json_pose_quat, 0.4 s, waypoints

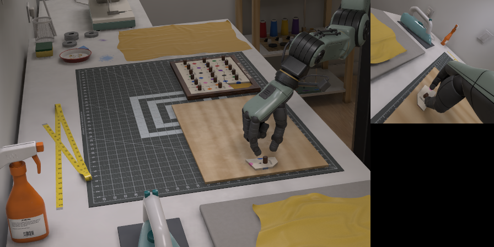R 734 126 60, 0 0 -100, 94 -35 0, 12, tips 20 34 149, 21 78 150, 8 52 90, -14 48 80. Base. Camera 1790 1010 795, -60 -67 -44, -73 68 -5
{"arm": {"position": [0.734, 0.126, 0.060], "rotation": [0.001, -0.822, -0.569, 0.000], "gripper": 0.012, "thumb": [0.020, 0.034, 0.149], "index": [0.021, 0.078, 0.150], "middle": [0.008, 0.052, 0.090], "ring": [-0.014, 0.048, 0.080]}, "base": [0.000, 0.000, 0.000]}

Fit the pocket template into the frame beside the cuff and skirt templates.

{"arm": {"position": [0.734, 0.125, 0.047], "gripper": 0.011, "thumb": [0.020, 0.034, 0.148], "index": [0.021, 0.077, 0.150]}}
